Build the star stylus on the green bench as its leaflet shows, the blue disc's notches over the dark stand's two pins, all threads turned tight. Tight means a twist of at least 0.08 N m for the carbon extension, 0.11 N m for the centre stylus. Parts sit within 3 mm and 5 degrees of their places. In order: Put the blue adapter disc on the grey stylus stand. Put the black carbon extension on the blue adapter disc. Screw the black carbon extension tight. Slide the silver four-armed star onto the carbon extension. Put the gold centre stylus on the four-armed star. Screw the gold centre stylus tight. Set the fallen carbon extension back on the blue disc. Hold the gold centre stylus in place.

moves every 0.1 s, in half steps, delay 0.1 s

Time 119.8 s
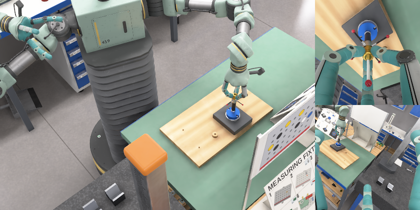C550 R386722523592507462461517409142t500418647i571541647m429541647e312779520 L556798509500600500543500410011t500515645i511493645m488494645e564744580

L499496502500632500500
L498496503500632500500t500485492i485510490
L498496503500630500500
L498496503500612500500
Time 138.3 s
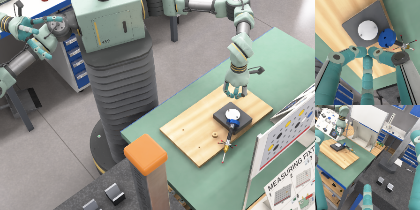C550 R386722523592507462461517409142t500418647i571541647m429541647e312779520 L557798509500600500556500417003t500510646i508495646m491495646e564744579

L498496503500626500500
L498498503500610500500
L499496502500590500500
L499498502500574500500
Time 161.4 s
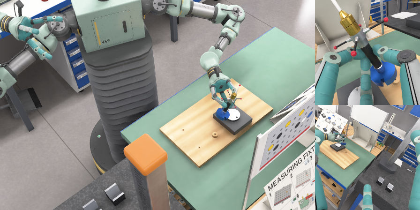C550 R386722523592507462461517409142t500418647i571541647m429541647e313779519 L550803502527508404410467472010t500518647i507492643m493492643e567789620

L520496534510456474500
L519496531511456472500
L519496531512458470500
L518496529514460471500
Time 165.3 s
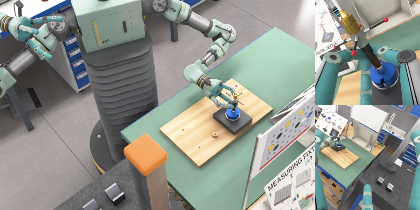C550 R386722523592507462461517409142t500418647i571541647m429541647e313779519 L557814511568504427427499432010t500518647i507492643m493492643e557808612

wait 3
L500500504t500493497i497504498m503504498
Lt500501500i499500500m500501500
Lt500502500i501499500m499499500
L501500503t500502500i502499500m497499500
Lt500503500i504498500m496498500
Lt500504499i507498501m492497501
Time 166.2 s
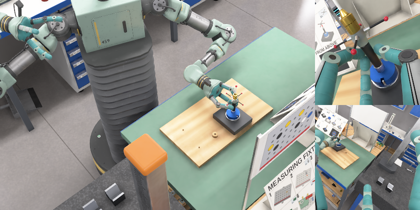C550 R386722523592507462461517409142t500418647i571541647m429541647e313779519 L557814511568504427427499432014t500521647i508491643m492491643e557808612

Li508498502m491498502
Li508499502m492499502
L498496503i506499502m494499502
L491496511t500499500
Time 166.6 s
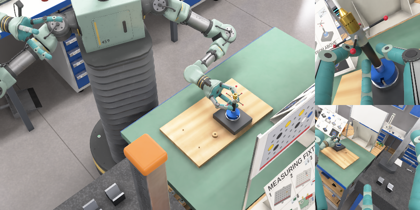C550 R386722523592507462461517409142t500418647i571541647m429541647e313779519 L557814511568504427427499432027t500525646i516489645m484489645e557808612

L485496519
L477496529
L472494535m499500500
L461494545
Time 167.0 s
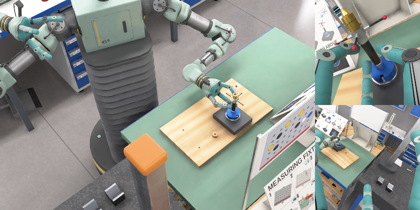C550 R386722523592507462461517409142t500418647i571541647m429541647e313779519 L555814513568504427427499432030t500524646i520488646m480488646e557809613

L453490552
L447488550495506504500
L447484541492514507500
L451480523486524513500
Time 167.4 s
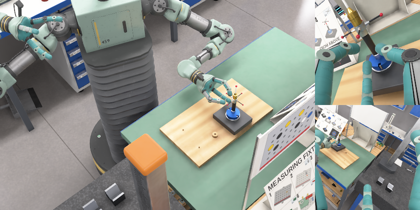C550 R386722523592507462461517409142t500418647i571541647m429541647e313779519 L548813520567504426426498433031t500524646i520488646m480488646e555811617

L457476503480532516500
L460474489477540521500i501500500
L464474482476542523500
L465472481477546524500
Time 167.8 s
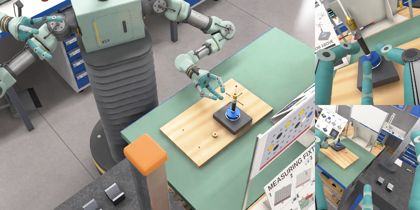C550 R386722524592507462461517409142t500418647i571541647m429541647e313779519 L542810521556502418418488444031t500524646i520488646m480488646e557807620

L465470481478546522500
L468468480480548523500
L468468480483550522500
L471466479487550523500
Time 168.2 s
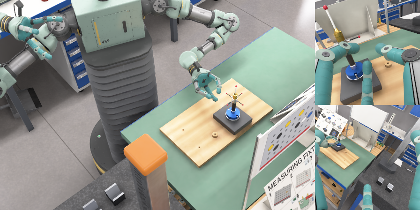C550 R386722523592507462461517409142t500418647i571541647m429541647e313779519 L536806517536497407410472466031t500524646i521488646m480488646e562799623

L471466479490552522500
L473464478495552522500
L475462479497552521500
L477460480502552522500
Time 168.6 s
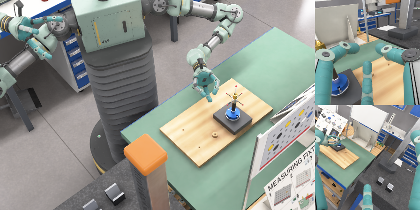C550 R386722523592507462461517409142t500418647i571541647m429541647e313779519 L530801513508493401409458495031t500524646i521488646m480488646e567787626

L479458479506552522500
L482456479512552520500
L485454478518550517500
L488454480524548514500
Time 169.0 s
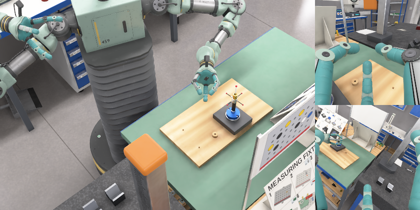C550 R386722523592507462461517409142t500418647i571541647m429541647e313779519 L526795509483495402416448517031t500524646i521488646m480488646e569779628

L493452480531544510500
L495454484534538505500
L499456486534532501500e511458476
L501456489536526497500e509460471
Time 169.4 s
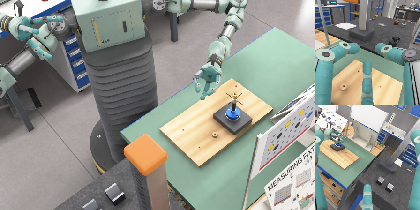C550 R386722523592507462461517409142t500418647i571541647m429541647e313779519 L525789506463506407424441527031t500524646i521488646m480488646e570775627

L506456490541522493500e509462464
L513456489546516487500e508464457
L519458490549510482500e508466449
L520462493547504478500e505472446
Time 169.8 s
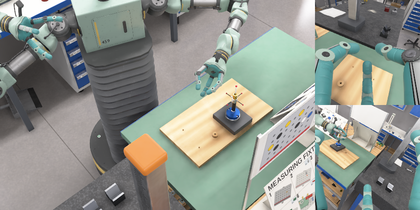C550 R386722524592507462461517409142t500418647i571541647m429541647e312779520 L525783504452524416426438525031t500524646i521488646m480488646e571769622

L521468496541498479500
L517476498532496484500
L511484501
hold
